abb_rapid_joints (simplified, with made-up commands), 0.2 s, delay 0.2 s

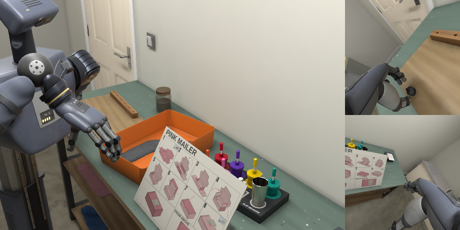R joints 89 54 -50 122 -99 100 -132, 459 -201 1321, 0 0 -100, 97 26 0, 96, tips 15 -12 123, 21 106 124, 4 106 125, -13 107 122, -28 104 102. L joints -44 10 119 70 26 -63 12, -371 655 947, 0 0 -100, 63 -77 0, 36, tips 15 -21 125, 24 -72 125, 7 -72 125, -10 -40 66, -22 -39 60. Torso joints 832. Base. Camera 982 -782 1783, -42 79 -44, 89 46 -2
T_ROB_R: MoveAbsJ [89.2,54.4,-50.1,122.2,-98.8,100.0,-132.5], v10, fine, tool0;
T_ROB_R: g_MoveTo 96.0;
T_ROB_R: Set_thumb [14.9,-12.0,123.1];
T_ROB_R: Set_index [21.1,105.6,124.2];
T_ROB_R: Set_middle [3.9,106.3,125.3];
T_ROB_R: Set_ring [-12.5,106.7,121.6];
T_ROB_R: Set_little [-28.1,104.4,102.2];
T_ROB_L: MoveAbsJ [-43.7,9.9,119.1,69.5,26.1,-63.3,12.0], v10, fine, tool0;
T_ROB_L: g_MoveTo 35.6;
T_ROB_L: Set_thumb [14.7,-21.2,124.5];
T_ROB_L: Set_index [23.8,-71.8,125.0];
T_ROB_L: Set_middle [6.6,-71.9,125.3];
T_ROB_L: Set_ring [-9.7,-40.2,66.0];
T_ROB_L: Set_little [-21.6,-38.8,59.7];
Set_torso [831.9];
Set_base [0.0,0.0,0.0];

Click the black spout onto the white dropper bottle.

T_ROB_L: MoveAbsJ [-42.2,10.1,117.8,65.6,25.4,-58.6,11.3], v80, fine, tool0;
T_ROB_L: g_MoveTo 24.3;
T_ROB_L: Set_thumb [14.7,-27.2,124.5];
T_ROB_L: Set_index [23.8,-67.8,125.9];
T_ROB_L: Set_middle [6.6,-66.9,125.3];
T_ROB_L: Set_ring [-9.8,-40.2,65.9];
T_ROB_L: Set_little [-21.4,-38.9,59.7];
Set_base [0.1,0.0,0.0];
